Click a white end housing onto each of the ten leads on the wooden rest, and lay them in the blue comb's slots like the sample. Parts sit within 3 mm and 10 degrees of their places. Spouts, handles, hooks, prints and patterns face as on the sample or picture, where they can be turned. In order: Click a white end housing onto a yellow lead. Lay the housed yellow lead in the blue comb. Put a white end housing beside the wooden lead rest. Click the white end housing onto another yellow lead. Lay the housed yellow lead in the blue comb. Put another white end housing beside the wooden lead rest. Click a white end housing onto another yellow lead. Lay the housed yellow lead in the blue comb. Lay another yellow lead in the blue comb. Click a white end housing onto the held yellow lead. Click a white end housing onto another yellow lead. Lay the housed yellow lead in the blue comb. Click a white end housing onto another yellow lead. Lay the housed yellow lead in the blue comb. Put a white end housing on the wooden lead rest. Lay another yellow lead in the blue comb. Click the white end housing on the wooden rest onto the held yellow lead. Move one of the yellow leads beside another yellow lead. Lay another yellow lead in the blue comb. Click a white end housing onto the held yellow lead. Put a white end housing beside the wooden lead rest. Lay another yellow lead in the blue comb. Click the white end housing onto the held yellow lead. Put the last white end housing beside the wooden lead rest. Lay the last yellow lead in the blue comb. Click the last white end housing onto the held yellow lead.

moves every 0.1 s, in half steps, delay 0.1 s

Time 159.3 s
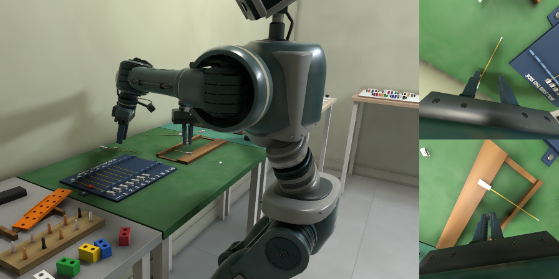C517 R484603563500600500404500474009e548548602 L423598557480598503483500401040e453532484

L497500512502522502500
L498500504
L500500502500502500500
hold
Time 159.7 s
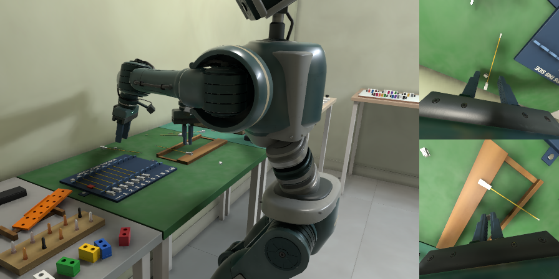C517 R484603563500600500404500474009e548548602 L423598558480598505477500403040e454532484

L500500500
hold
hold
hold
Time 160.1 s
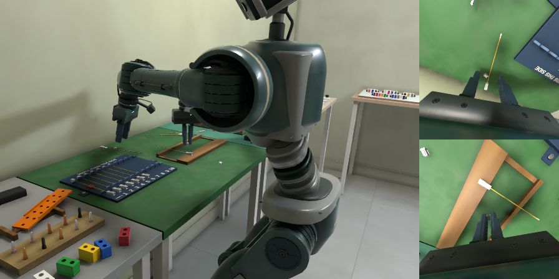C517 R484603563500600500404500474009e548548602 L423598558480598505477500403040e454532484

R500502500 L506502498500500498500
R500506500 L516506495498500494472
R500518500 L533518488495498484500
R498526500 L548532482494498477500
R498532500 L548540482496498478500e493518491
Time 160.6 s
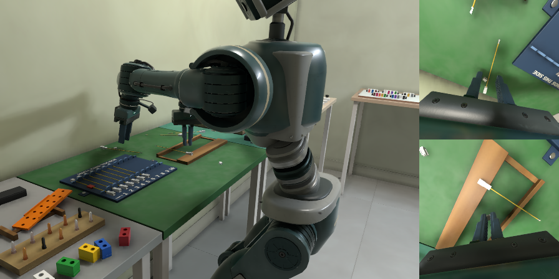C517 R484606563500600500403501474009e548549602 L429602556490599502478500402017e453534483

R500530498500500502500 L539542485495498482500e500516496
R502522498 L523532492497500488500e504516500
R500510500500500500510 L510520499498500496488
L502510500
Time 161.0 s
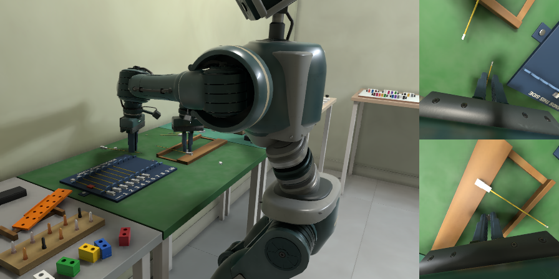C517 R484610563500600500404500474009e548551602 L434608554499600500479500402012e453537483

L500506500500500500500
hold
hold
hold
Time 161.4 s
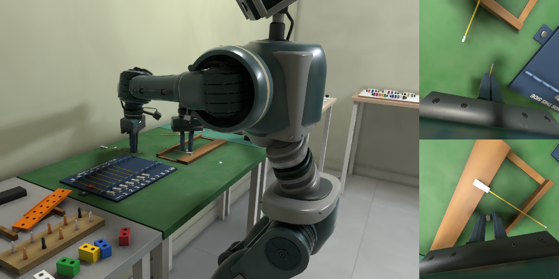C517 R483610562499600500404499474018e548551601 L435608554499600501479500402001e453537483

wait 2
R504502500496500498500 L498502498
R504496500488500495500 L498494498
R504490500480500494500 L498480498
R502490500467500491500 L498460498
